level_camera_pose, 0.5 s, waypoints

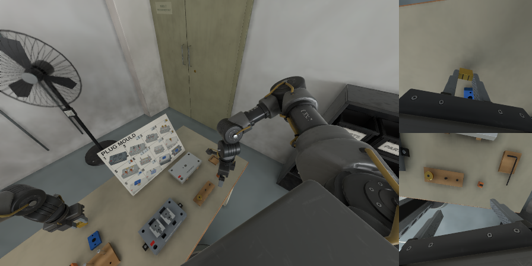R 119 623 348, 0 100 0, 29 0 96, 110. L -548 720 156, 0 100 0, 85 0 53, 31. Base. Camera 770, 0 69 72, 100 0 0
R530656337500600500529500596110 L363680289500600500585500553031 B500500500

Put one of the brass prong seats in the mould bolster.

L407671295500600500575500566000
